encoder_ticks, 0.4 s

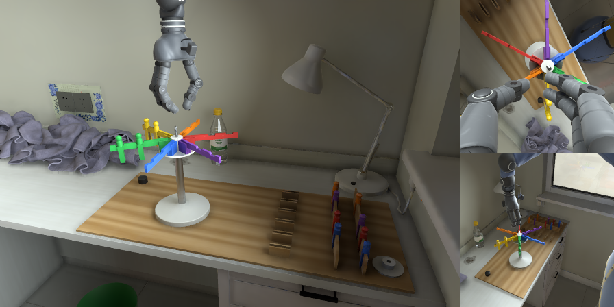R joints 114 40 -125 108 -70 14 11, 722 -266 323, -6 -2 -100, -80 59 4, 23, tips 0 -24 176, 15 22 178, -15 22 177. Torso joints 850. Base. Camera -56 -614 558, 88 24 -41, 25 -97 -1
3346,2498,630,3281,1257,2207,2178,23,0,-24,176,15,22,178,-15,22,177,850,0,0,2048

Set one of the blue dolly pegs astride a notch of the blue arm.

3359,2618,586,3296,1252,2166,2225,23,0,-24,176,15,23,178,-15,22,177,850,0,0,2048
